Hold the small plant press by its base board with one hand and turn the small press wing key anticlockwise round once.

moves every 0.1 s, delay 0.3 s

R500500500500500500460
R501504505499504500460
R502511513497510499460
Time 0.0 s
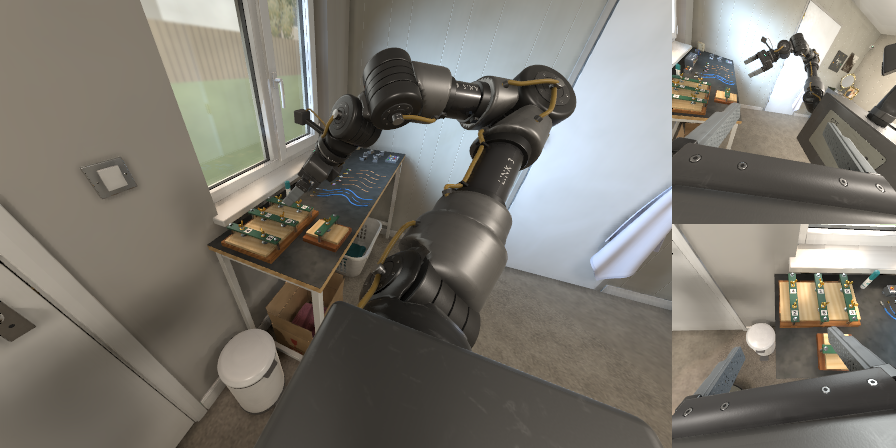C536 R477563376441573535529479593110e579518355 L409536257576507565565481426110e375573163

R503521522495517498500
R504530529493524497500
R505536534493529497500
R507537537494532498460
R508539537496534499471
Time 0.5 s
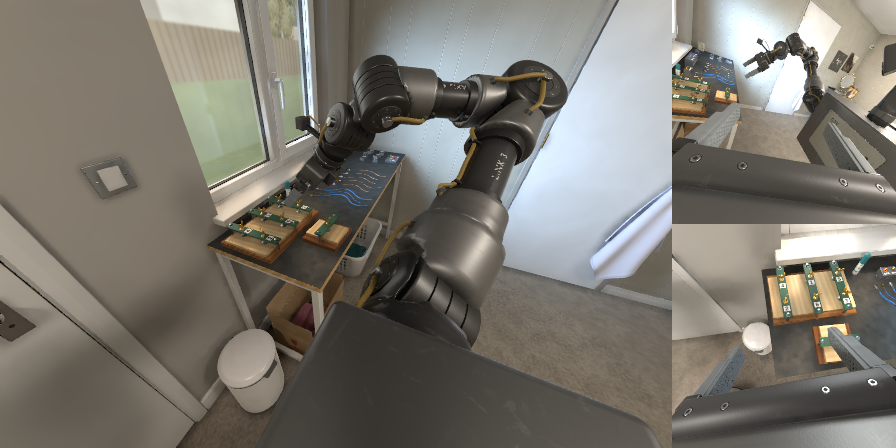C536 R478569382449576540544483588109e576517357 L409536257576507565565481426110e375573163

R509539537498535500500
R509538537499535500500
R508538537501536501500
R508539537503536502500
R508538536505536503500
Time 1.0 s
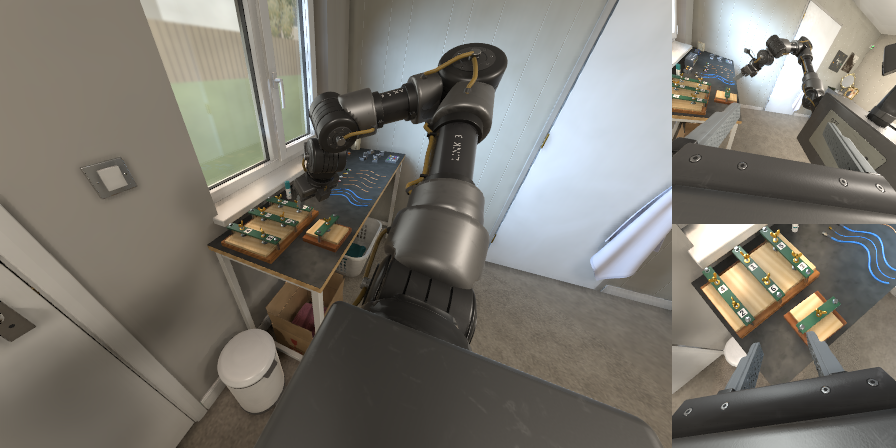C536 R482588400477581554584489552058e557510365 L409536257576507565565481426110e375573163

R509537536507535503500
R510537536509536504500
R509535531510532504500
R509531523510527503500
R508524516509520502500
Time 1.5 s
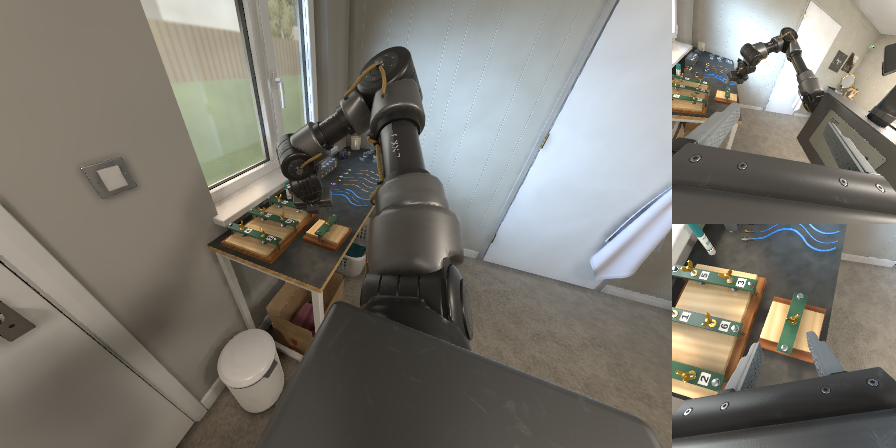C536 R486607418511577563599491493058e526512372 L409536257576507565565481426110e375573163

R507518510507515502500
R505510505504509502500
R502504502
hold
hold
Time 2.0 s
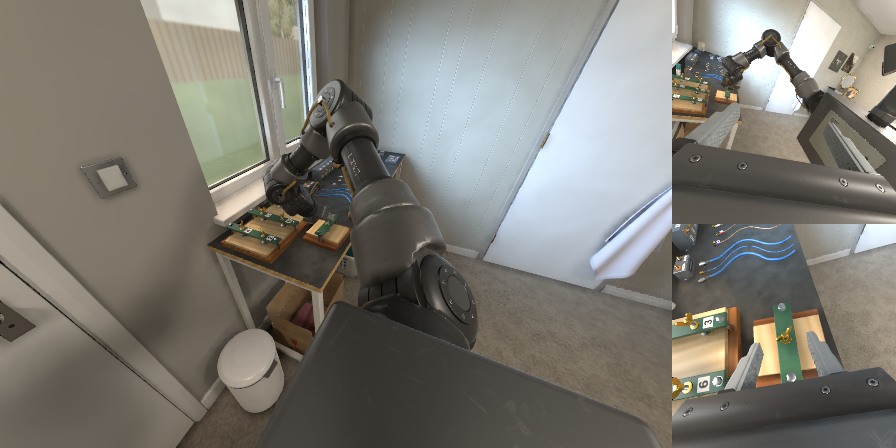C536 R491620428533569565589499455058e504524376 L409536257576507565565481426110e375573163

hold
R501506503
R502512506
R504516508
R503517508
R504519508
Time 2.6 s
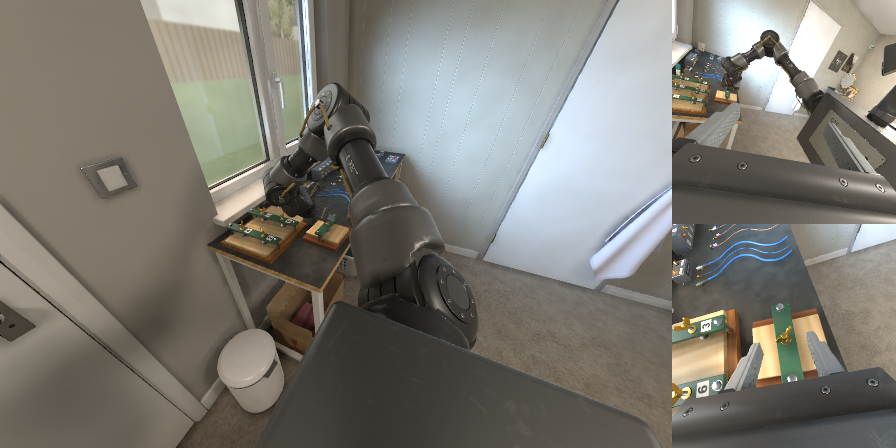C536 R491621429534568565589500454058e502525376 L409536257576507565565481426110e375573163

R504518507
R504516506
R503514505
R502511504
R501508502
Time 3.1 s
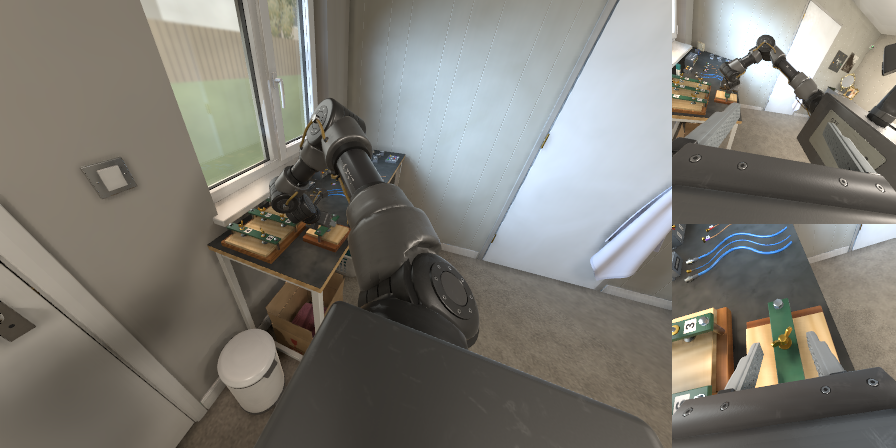C536 R493630433534568565588500453058e501532378 L409536257576507565565481426110e375573163

R500504501
hold
hold
hold
R500500500501500499460 L500500500500500500460
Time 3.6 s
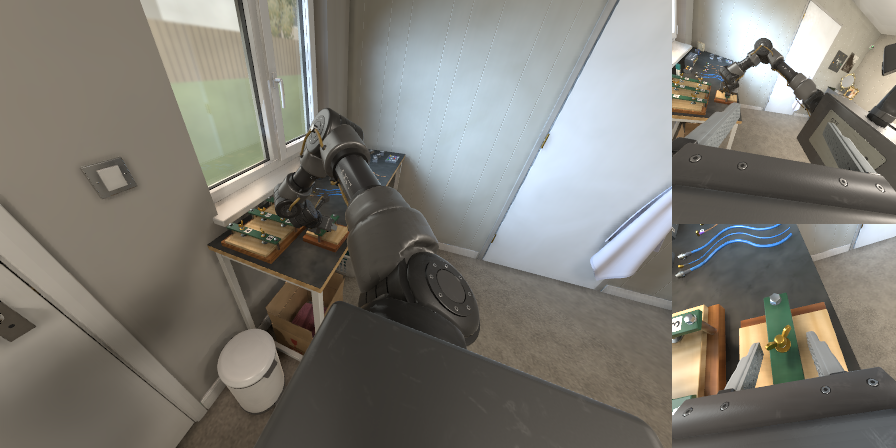C536 R494635435534568565589500454058e500536379 L409536257576507565565481426110e375573163

R500500500501500499460 L500500500500500500460
R500500500500500500460 L500500500500500500460
R500499500500500500460 L500500499500500500460
R501499500500500500464 L501499499500500500472
hold
L500500500
